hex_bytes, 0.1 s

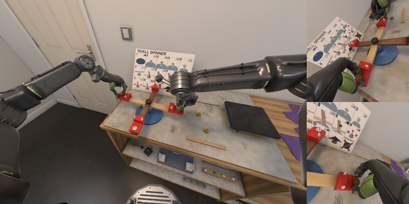R 142 378 361, -1 100 0, 66 0 75, 32, tips 15 23 125, 24 71 125, 6 70 125, -10 40 66, -22 39 60. L -196 379 470, 1 100 -1, -86 0 -52, 15, tips 19 -33 124, 25 -61 126, 5 -64 125, -11 -43 56, -22 -42 51. Base. Head 3 44. Camera 511, 0 69 72, 100 0 0

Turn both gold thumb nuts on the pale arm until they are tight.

800800800800800800A9B800800800800800800800800800800800800800800800800800800800800800C867FD81F8038037DC8057FD7E2803800800800800800800800800800800800
